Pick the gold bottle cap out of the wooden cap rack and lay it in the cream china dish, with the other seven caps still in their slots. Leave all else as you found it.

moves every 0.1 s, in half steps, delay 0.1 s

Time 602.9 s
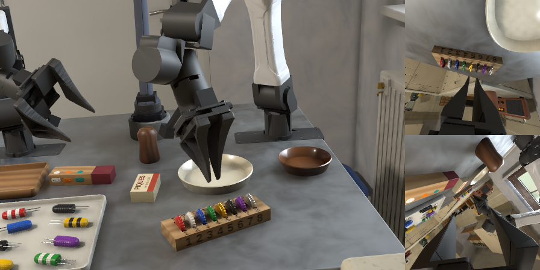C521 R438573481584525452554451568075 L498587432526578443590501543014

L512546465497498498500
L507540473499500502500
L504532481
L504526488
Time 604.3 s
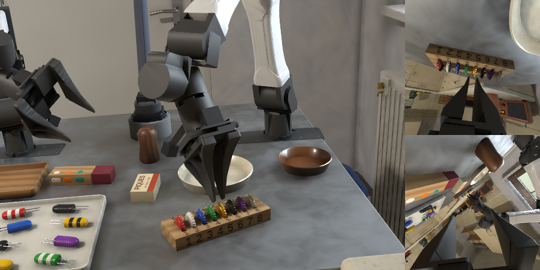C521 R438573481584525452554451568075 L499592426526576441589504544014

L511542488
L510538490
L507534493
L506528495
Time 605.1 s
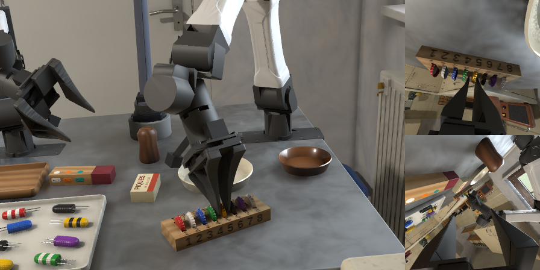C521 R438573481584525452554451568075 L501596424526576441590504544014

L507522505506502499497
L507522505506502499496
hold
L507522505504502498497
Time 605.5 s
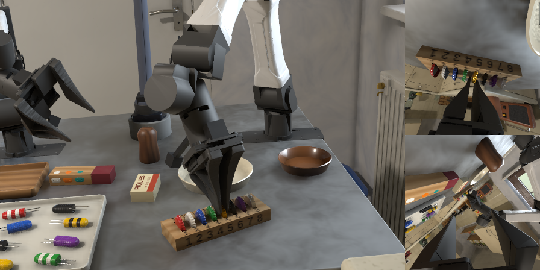C521 R438573481584525452554451568075 L501596423526576441590504544009

hold
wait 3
L503488500502502501508
L500458493499502502500
L500432493498502503500
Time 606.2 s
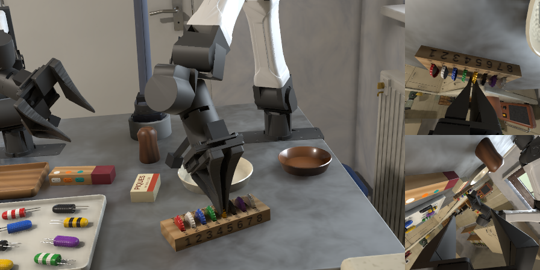C521 R438573481584525452554451568075 L501596423526576441590504544005

L500414500
L504404529500502514500
L508410569502502528500
L506424607502506543500
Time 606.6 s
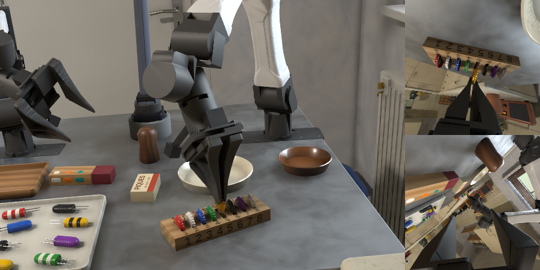C521 R438573481584525452554451568075 L500591423525576440590504544005

L505450636504508554500
L502486660508512559500
L497514669511514561500
L490530654509514560500
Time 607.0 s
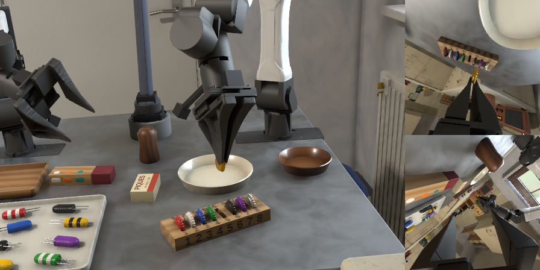C521 R438573481584525452554451568075 L502580439507578438589523540005

L486538632506514558500
L482538599503510551500
L479538571500508542500
L479530544499506529500
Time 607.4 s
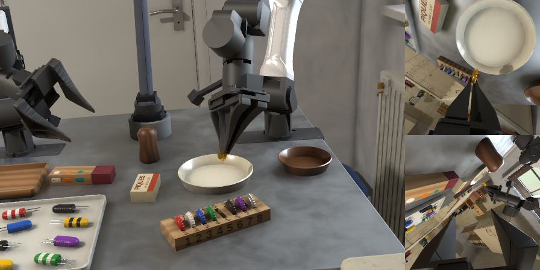C521 R438573481584525452554451568075 L503585459487580442584540536005

L481522523495504518500
hold
hold
hold
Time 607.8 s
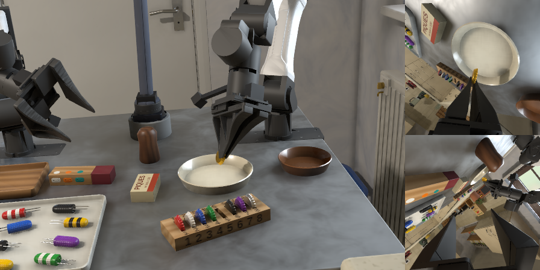C521 R438573481584525452554451568075 L502589463480579442582546535005

hold
hold
hold
L495522504500500500500
L497542505501498498500
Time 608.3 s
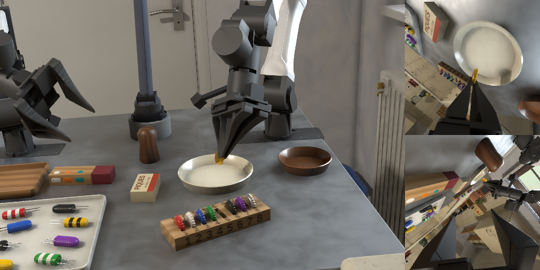C521 R438573481584525452554451568075 L502589463480578441581547534005

L498556506502498497500
L499562504
L499554502
L497538498
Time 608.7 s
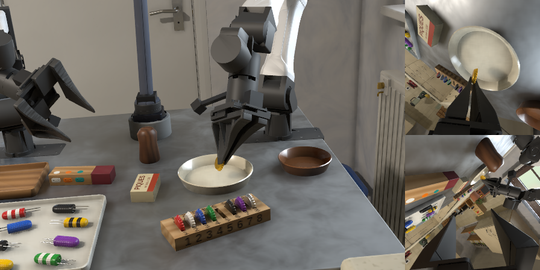C521 R438573481584525452554451568075 L501592464480579442582546534005

L495522494
L495514494
hold
hold
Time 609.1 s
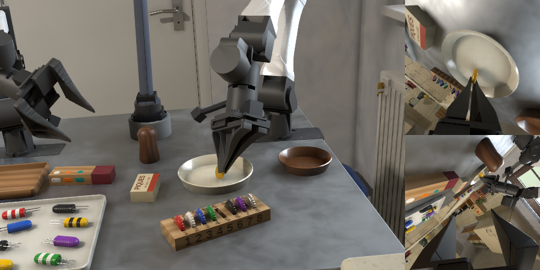C521 R438573481584525452554451568075 L501597463480579442582546535005

L502516504
hold
L500500500500500500500
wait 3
L500500500500500500519
hold
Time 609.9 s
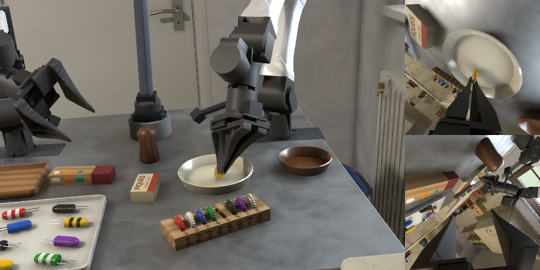C521 R438573481584525452554451568075 L501597463480578441582547534005

hold
hold
L500500503
L501486506
L501468508497500500513
